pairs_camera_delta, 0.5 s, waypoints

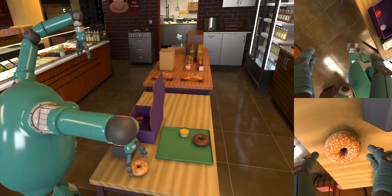R -45 325 976, 26 91 32, 45 -41 79, 117, tips 0 -68 145, 12 66 147, -12 66 147. L -411 -283 1293, 4 90 43, 63 31 -71, 126, tips 0 75 145, 12 -74 147, -12 -74 147. Base. Camera 751, -4 -90 -43

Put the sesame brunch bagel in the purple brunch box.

R: position x=+2 y=+15 z=+6 rotation rx=-0.1 ry=-0.1 rz=+0.0 grip=+1 thumb thumb_x=+0 thumb_y=+0 thumb_z=+0 index index_x=+0 index_y=+0 index_z=+0 middle middle_x=+0 middle_y=+0 middle_z=+0 | L: position x=+0 y=+0 z=+0 | base forward=+0 left=+0 turn_left=+0.0
